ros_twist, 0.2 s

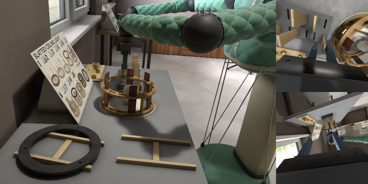R 702 -524 973, 15 89 -42, -99 17 1, 66. L 741 64 885, -1 1 -100, 1 100 1, 26. Camera 791 1214 1259, -10 -91 -41, -99 8 8

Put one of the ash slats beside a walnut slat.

right_twist: {linear: {x: 0.000, y: 0.000, z: 0.000}, angular: {x: 0.00, y: 0.00, z: 0.00}}
right_gripper: {position: 0.066}
left_twist: {linear: {x: -0.002, y: -0.001, z: 0.002}, angular: {x: -0.02, y: 0.00, z: 0.00}}
left_gripper: {position: 0.001}
